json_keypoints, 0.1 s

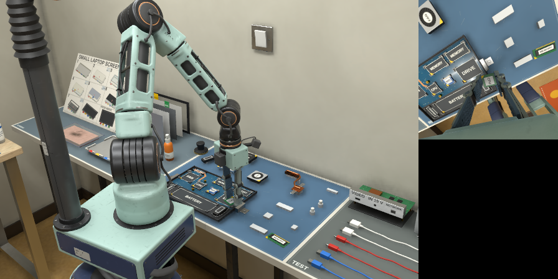R 369 -62 848, 1 0 -100, -42 -91 0, 34. Base. Camera -665 -659 1655, 75 49 -45, 52 -85 -6
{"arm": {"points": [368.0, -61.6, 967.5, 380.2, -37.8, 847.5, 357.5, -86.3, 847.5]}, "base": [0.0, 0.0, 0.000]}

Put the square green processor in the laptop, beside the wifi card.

{"arm": {"points": [382.1, -28.6, 967.5, 384.3, -4.7, 847.5, 381.5, -52.7, 847.5]}, "base": [0.0, 0.1, 0.000]}
